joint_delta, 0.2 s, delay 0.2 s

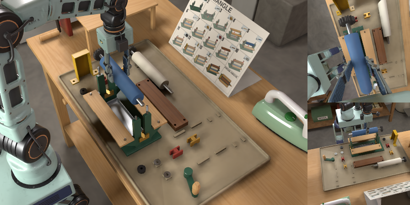R joints -26 1 -10 111 0 68 -74, 391 101 262, 0 0 -100, 100 -1 0, 47. Torso joints 368. Base. Camera -9 -695 1112, 37 55 -75, 83 -56 0

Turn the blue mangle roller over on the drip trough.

R503522503551500425494491 B500500500
